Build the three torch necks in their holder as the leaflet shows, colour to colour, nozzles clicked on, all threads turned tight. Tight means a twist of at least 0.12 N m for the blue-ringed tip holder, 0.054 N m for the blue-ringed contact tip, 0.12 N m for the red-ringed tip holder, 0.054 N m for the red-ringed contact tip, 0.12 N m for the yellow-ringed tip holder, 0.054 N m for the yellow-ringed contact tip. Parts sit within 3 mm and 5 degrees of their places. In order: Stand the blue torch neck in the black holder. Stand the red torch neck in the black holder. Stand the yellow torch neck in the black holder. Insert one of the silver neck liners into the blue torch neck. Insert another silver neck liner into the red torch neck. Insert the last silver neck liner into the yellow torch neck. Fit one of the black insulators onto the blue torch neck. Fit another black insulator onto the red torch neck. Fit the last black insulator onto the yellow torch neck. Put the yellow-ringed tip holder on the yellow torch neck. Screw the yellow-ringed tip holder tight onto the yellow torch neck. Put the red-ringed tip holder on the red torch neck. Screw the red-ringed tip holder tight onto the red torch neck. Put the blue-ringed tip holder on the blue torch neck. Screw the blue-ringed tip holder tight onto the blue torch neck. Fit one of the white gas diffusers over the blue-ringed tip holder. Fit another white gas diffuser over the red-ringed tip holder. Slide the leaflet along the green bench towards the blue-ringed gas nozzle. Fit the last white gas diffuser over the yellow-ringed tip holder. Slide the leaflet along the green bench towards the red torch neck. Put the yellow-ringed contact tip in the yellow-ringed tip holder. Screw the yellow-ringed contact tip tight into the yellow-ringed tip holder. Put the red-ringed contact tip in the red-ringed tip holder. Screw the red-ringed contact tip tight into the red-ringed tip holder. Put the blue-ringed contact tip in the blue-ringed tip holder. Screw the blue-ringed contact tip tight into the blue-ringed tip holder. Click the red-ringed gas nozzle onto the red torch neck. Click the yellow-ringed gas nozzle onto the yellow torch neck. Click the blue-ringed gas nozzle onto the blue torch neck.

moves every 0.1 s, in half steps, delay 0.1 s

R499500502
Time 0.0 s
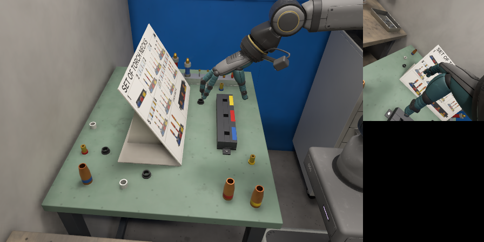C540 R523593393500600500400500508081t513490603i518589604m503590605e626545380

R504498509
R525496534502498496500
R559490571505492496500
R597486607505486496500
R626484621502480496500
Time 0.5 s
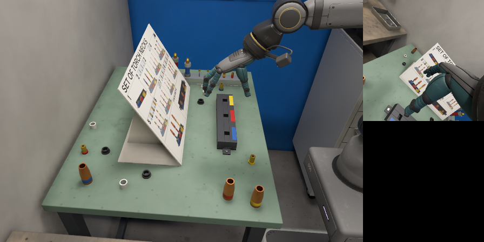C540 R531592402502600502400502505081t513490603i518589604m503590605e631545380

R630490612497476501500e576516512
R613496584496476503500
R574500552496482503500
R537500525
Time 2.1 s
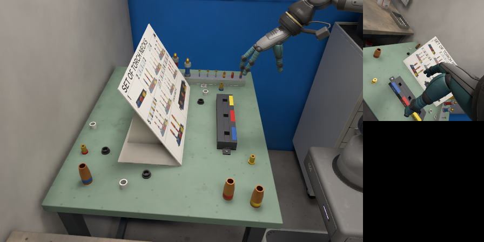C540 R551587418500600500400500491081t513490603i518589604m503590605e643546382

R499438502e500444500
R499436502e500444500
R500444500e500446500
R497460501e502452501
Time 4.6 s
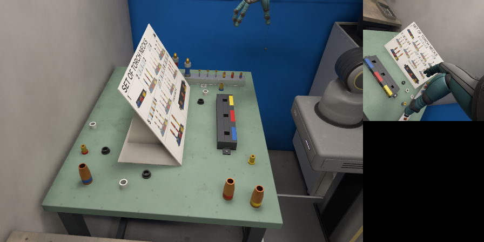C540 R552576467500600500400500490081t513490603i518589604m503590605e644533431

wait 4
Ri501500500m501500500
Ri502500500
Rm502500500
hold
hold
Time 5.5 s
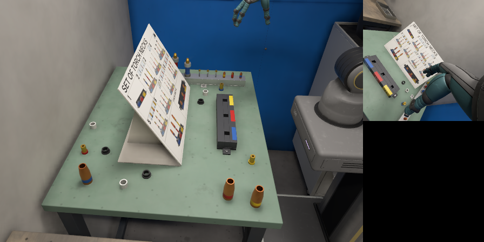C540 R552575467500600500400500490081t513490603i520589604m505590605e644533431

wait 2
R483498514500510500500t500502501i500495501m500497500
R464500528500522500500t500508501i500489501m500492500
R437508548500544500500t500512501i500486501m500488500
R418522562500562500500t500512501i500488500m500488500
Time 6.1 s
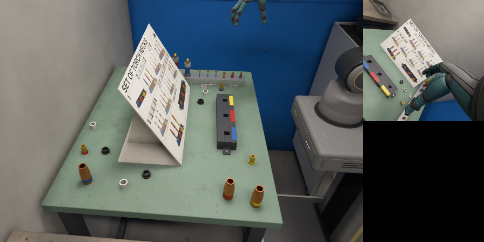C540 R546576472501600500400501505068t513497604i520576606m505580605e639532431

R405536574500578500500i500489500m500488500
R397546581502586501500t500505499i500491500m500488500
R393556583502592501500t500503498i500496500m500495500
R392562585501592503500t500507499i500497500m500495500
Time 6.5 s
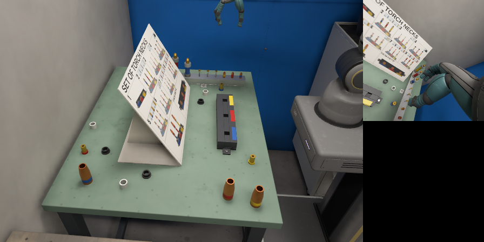C540 R532582483501600500411502545050t513505605i520567606m505569605e622530432

R393572583501592503500t500502500i500497500
R397578581503588504500t501516499i500490499m500490498
R403586574504582502500t500503500i501500500m500499500
R411590568504574502500t500511499i500497499m500496499
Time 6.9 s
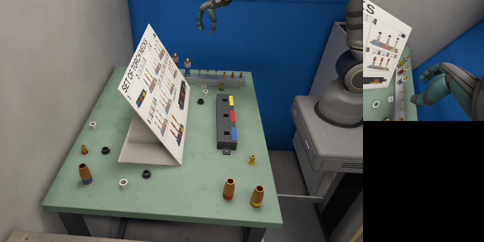C540 R513596498501600499449502586035t513515604i520562605m505563605e598536437

R428590557504560502500t499497500i500505500m500503501
R443590546504546502500i500503500
R460582531502530501500
R475572521502518501500t500498500
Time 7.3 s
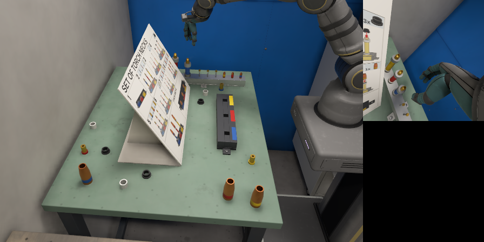C540 R504611505501600499472501596039t512513604i520565605m505565605e580548439

R487556511
R494540506
R498524504
hold
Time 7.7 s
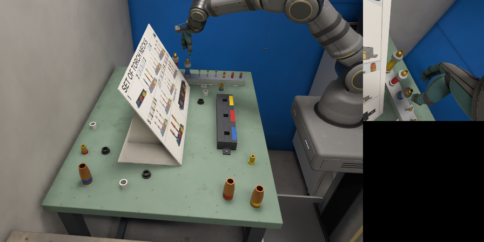C540 R503617506500600500474500597040t512513604i520565605m505565605e576552440

hold
R500500500
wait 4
R502498501
hold
hold
hold
R503522499
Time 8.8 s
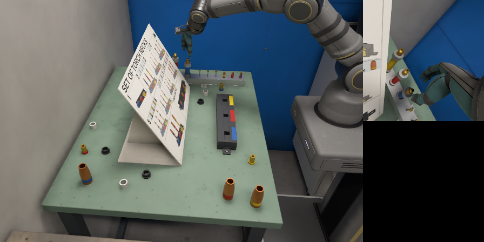C540 R503618506500600500474500597040t512513604i520565605m505565605e577552440

R504544497
R504560497
R501562498
R500552500
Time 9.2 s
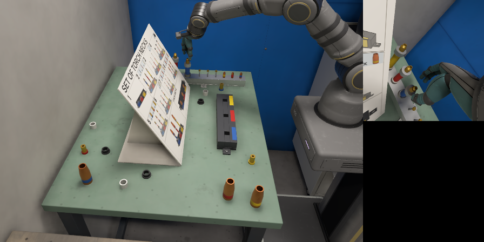C540 R504626506500600500474500597040t512513604i520565605m505565605e575554440

R500538500
R500524500
hold
hold
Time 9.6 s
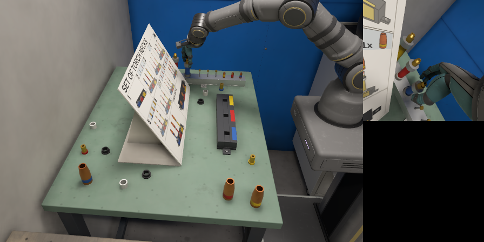C540 R504631506500600500474500597040t512513604i520565605m505565605e573555440

hold
hold
Rt500505500i500495500m500495500
hold
Rt500505500i500495500m500495500
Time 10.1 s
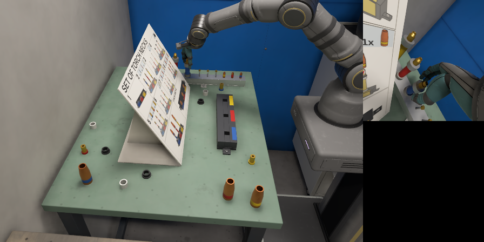C540 R504631506500600500474500597033t513516604i520562605m505562605e573556440

Rt500504500i500495500m500495500
Rt500504500i500495500m500495500
Rt500504500i500495500m500495500
Rt500504500i500495500m500495500
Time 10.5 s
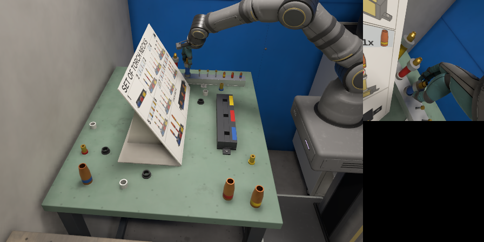C540 R504631506500600500474500597023t513521605i520556605m505556605e573555440

Rt500504500i500497500m500495500
Rt500501500i500499500m500499500
Rt501508498i499497499m500497498
Rt501514496i499493498m500495497
Rt502519494i499491497m499492496
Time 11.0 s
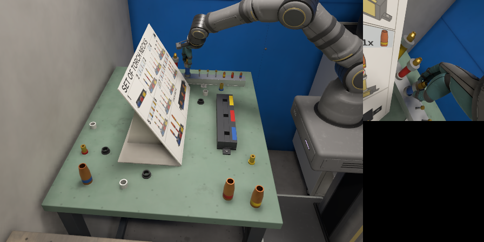C540 R504631506500600500474500597020t513522605i520555606m506554605e573556440

R500486500t501517495
R500464500t501517495i498490497m499492497
R505442482
R518432451t502517495
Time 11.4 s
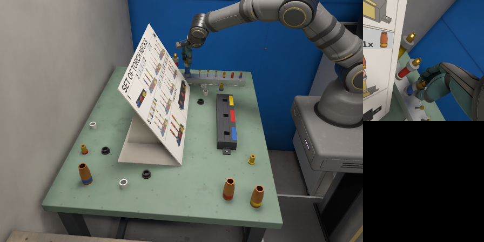C540 R504627505500600500474500597018t512523604i520555605m504553605e575554439

R532440408
R544456369
R551472348
R555484336
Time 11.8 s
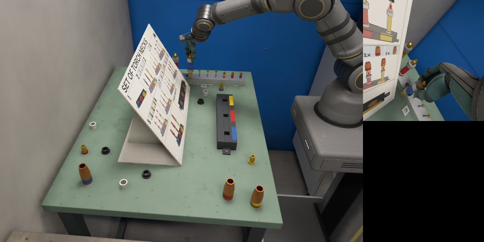C540 R509619487500600500474500597018t512523604i520555605m504552605e584544429

R556490335
R557494333
R555496332
R555498332
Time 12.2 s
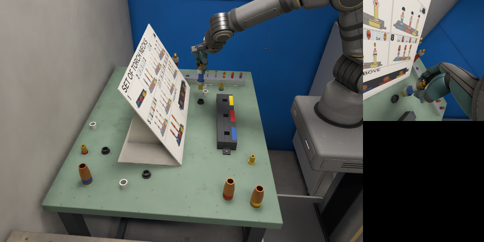C540 R517617463499600500474499597018t512523604i520555605m504552605e597536420

R554500338
R552502346
R546504361
R542506377
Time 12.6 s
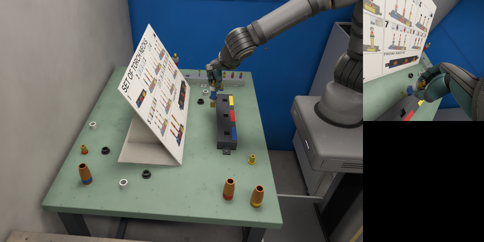C540 R526618436500600500474499597018t512523604i520555605m504552605e605534418

R536508397
R528510415
R521512436
R513514459
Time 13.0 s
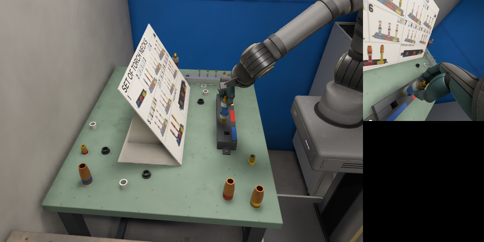C540 R532619419500600501474499597018t512523604i520555605m504552605e606534415

R507514479
R502510492
hold
Ri499489497m501494498
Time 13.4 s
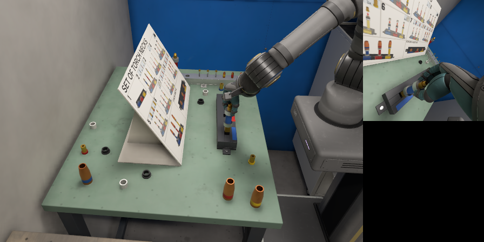C540 R533621415500600501474500597018t512523604i520555605m504552605e606535413

hold
hold
hold
hold
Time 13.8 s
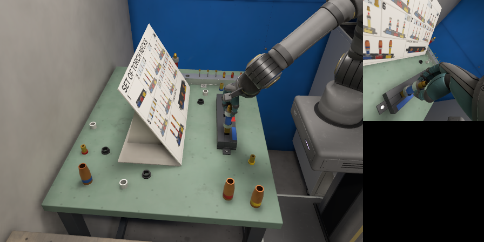C540 R533621415500600500474500597018t512523604i521555605m506553605e606535413

hold
R502506505
R505512507
R505516507
R503514504
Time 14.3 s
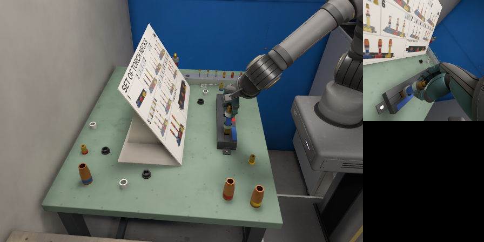C540 R534623416500600500474500597018t512523604i521555605m506553605e605535413

R501518503
R499524502
R501532503
R499534502
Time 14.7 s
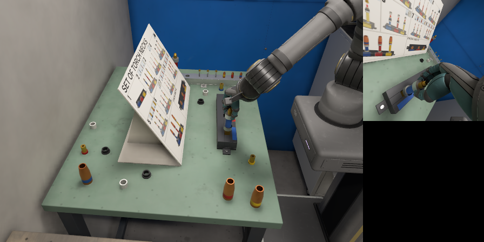C540 R534627416500600500474500597018t513523604i521555605m506553605e604535412

R499522502
R499514502
hold
hold
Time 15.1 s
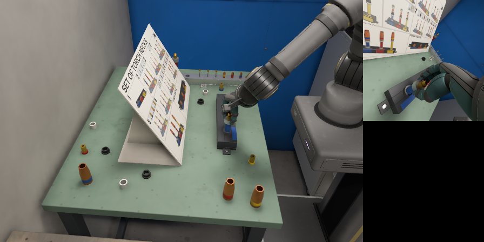C540 R534630416500600500474500597019t513523604i521555605m506552605e603536411

hold
Rt501509498i498494498m500497499
Rt499500500i500499500m500499500
Rt500499500i500501500m500501500
Rt500499500i500502500m500502500
Rt500499500i500503500m500503500
Rt500498500i500503500m500503500
Rt500492500i500508500m500510500
Rt500492500i499508500m500510500
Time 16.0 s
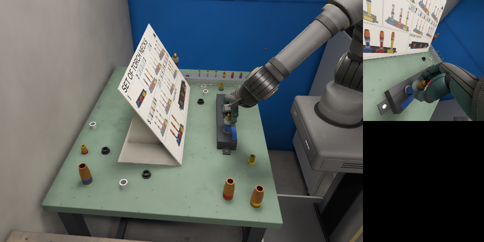C540 R534630416500600500474500597028t513518605i521560606m506557605e603536411

Rt500494500
Rt500498500
hold
hold
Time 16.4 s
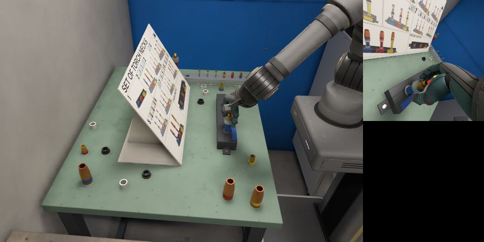C540 R534630416500600500474500597040t513513605i520566606m506565605e603536411

R499488502
R499466502
R494444515
R484428537500498500500
R467430573
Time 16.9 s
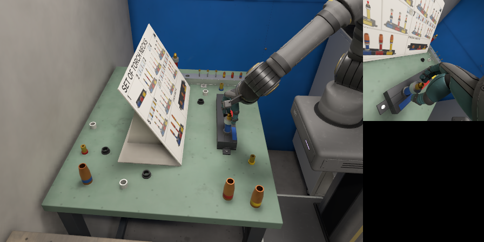C540 R533623417500600500474500597040t513513605i520566606m506565605e605534414

R451444607500494500500
R436460634500494500500
R431472647500492500500
R428480652500492500500
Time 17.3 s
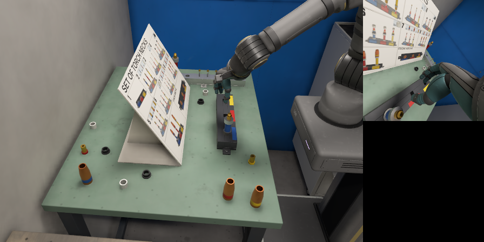C540 R525615433500600500471500596040t513513605i520566606m506565605e604534419

R428484652500490500500
R429488655502490501500
R429490655502490501500
R428492654501490503500
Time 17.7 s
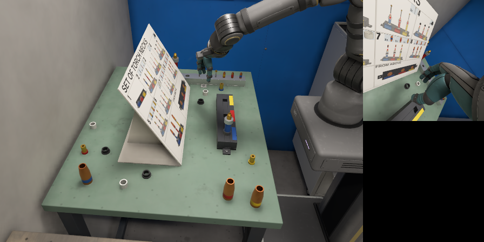C540 R514613458501600500466501594040t513513605i520566606m506565605e595537422

R428494652501492503500
R432498645501492503500
R437500637501492503500
R442504623501492503500
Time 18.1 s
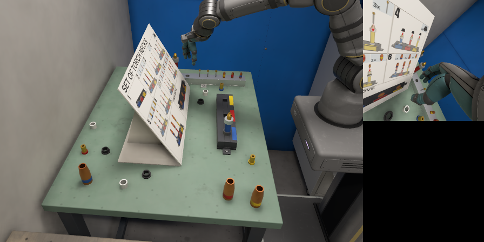C540 R502612483501600500462500593040t513513605i520566606m506565605e582545430

R448504608501492503500
R457508591
R464510574
R473514554500498500500
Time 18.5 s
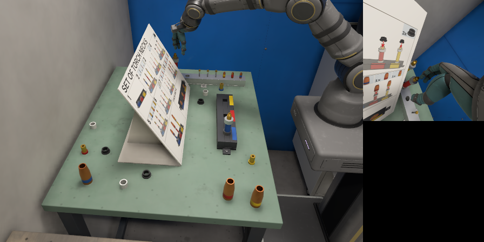C540 R494612502501600500458500591040t513513605i520566606m506565605e575554441

R481516535
R489514519
R495510509
hold
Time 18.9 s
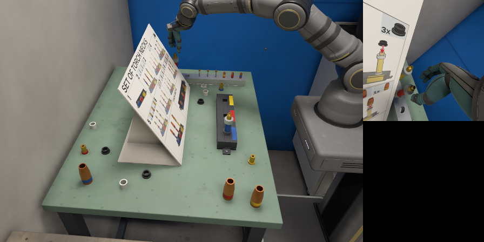C540 R491615507501600500458500591040t513513605i520566606m506565605e572559445

hold
hold
hold
R500518500499498502500
R498536499
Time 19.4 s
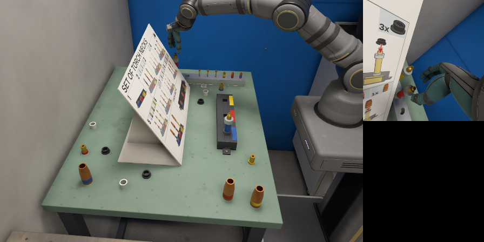C540 R491615507501600500458500591040t513513605i520566606m506565605e572559445

R498550499
R498552499
R500544500
R500532500
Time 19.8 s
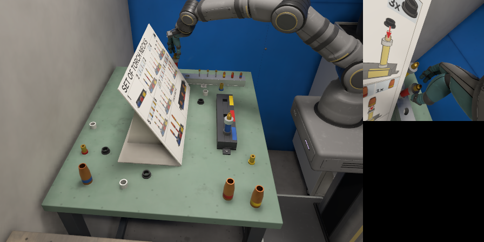C540 R491623507500600500457500590040t513513605i520566606m506565605e571561444

R500518500
hold
hold
hold
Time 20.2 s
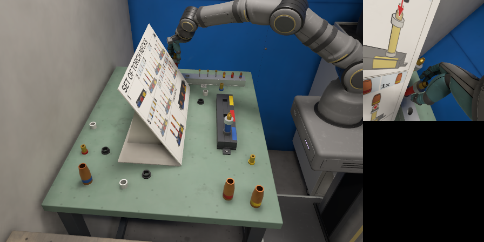C540 R491626506500600500457500590040t513513605i520566606m506565605e570562444

hold
Rt500506500i500494500m500495500
R500500500
Rt500506500i500494500m500495500
Rt500505500i500494500m500495500
Rt500505500i500494500m500495500
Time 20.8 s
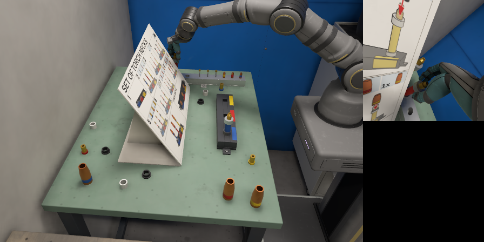C540 R491626506500600500457500590028t513519605i520560606m506560605e570562444

Rt500505500i500494500m500495500
Rt500505500i500494500m500495500
Rt500503499i500497499m500499500
Rt501510497i499495498m500497498
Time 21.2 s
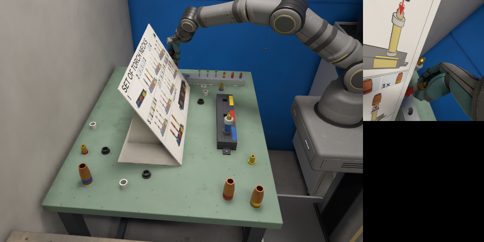C540 R491626506500600500457500590020t513522605i520554606m506556605e570562444

Rt501517495i499493497m499494497
R501486503t502518494i498492497m499492497
R502464501t501518494i498491497m499491497
R505428496
R510396485
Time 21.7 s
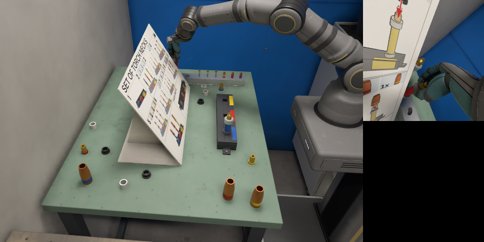C540 R491622507500600500457500590018t513524604i520554605m505556605e571560444

R526380460
R548384424
R571408391
R585436369
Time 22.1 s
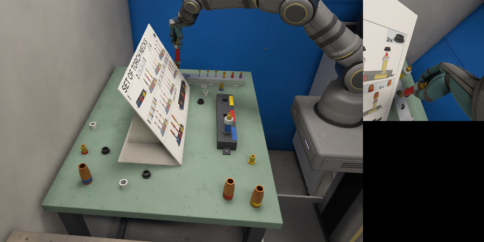C540 R495605499499600500457500590018t513524604i520554605m505556605e580548437

R593464359
R595486354
R596504352
R596516352
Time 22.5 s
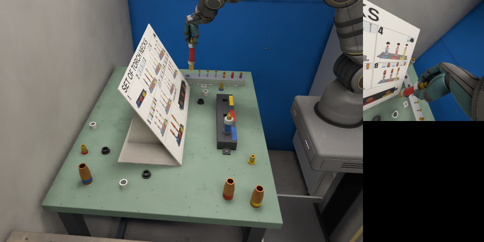C540 R510599476499600500457499590018t513524604i519554605m505556605e599535427

R593528359
R585536369
R577542383
R566546399
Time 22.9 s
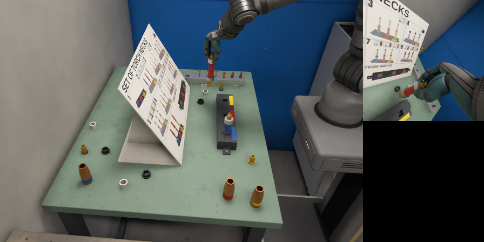C540 R527604451499600500457499590018t513524604i519554605m505556605e614531428

R554548418
R540550440
R526546460
R514540478t500516495
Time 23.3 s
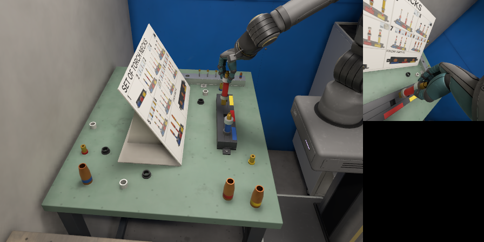C540 R534612439499600500457499590018t513524604i519554605m505556605e617530428

R506528489
R502516496
hold
hold
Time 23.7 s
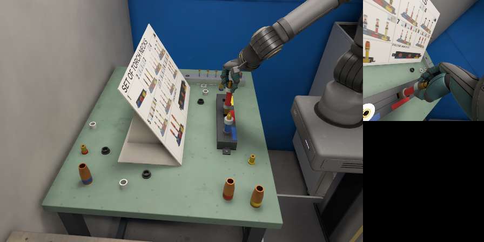C540 R535616437500600500457500590018t512524604i519554605m505556605e616531427

R499500502
hold
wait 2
R496504498503500499500
R495512497504500497500
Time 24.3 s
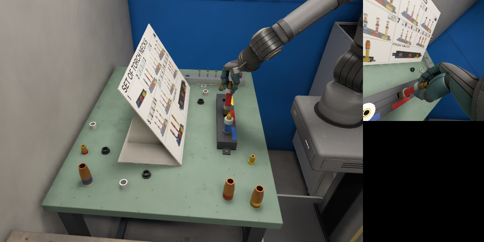C540 R535617437500600500457500590018t512524604i519554605m505556605e616531427

R495514497
R496514498504500497500
R497516501
R499522502
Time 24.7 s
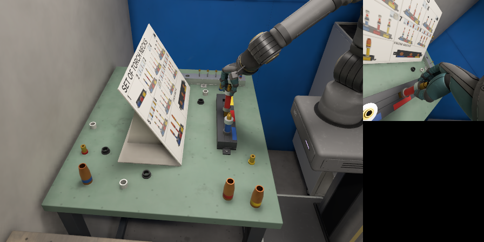C540 R535619437501600502457498590018t512524604i519554605m505556605e613531425

R499530502
R501530503
R500522500
R500512500
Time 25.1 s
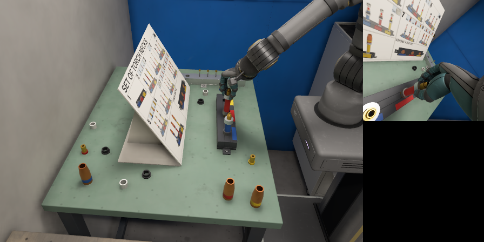C540 R534624437501600503457498590018t512524604i519554605m505556605e610532424

hold
R499500502
hold
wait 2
R499500502t500512496i499493498m500493497
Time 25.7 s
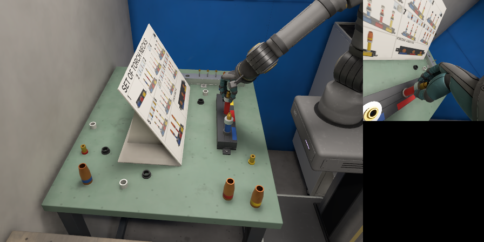C540 R534625437501600503457498590022t512522604i520555605m505557605e610532424

Rt500504499i500498499m500497499
Rt500499500i500501500m500501500
Rt500499500i500502500m500502500
Rt500499500i500502500m500502500
Rt500498500i500502500m500502500
Rt500494500i500506500m500505500
Rt500492500i500509500m500508500
hold
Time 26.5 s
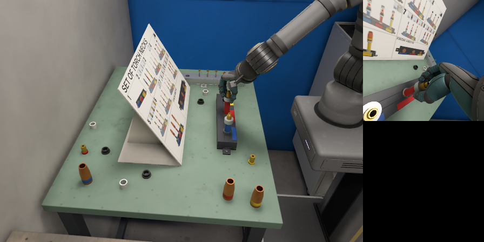C540 R534625437501600503457498590035t512516604i520563605m505564605e610532423

Rt501496500m501504500
hold
hold
R500496500
R500476500
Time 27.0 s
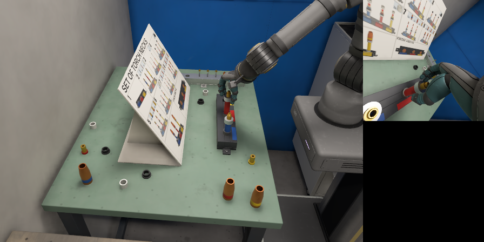C540 R534625437501600503457498590039t513514604i520565605m506566605e610532424

R498452504
R489420517500496500500
R475400534500490500500
R450396562504478502500
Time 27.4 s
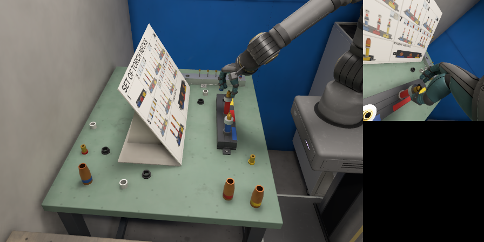C540 R533614439501600503455498590040t513514604i520565605m506566605e615531427

R431404590504466505500
R415422611508454507500
R406436622508448507500
R402450626507444508500
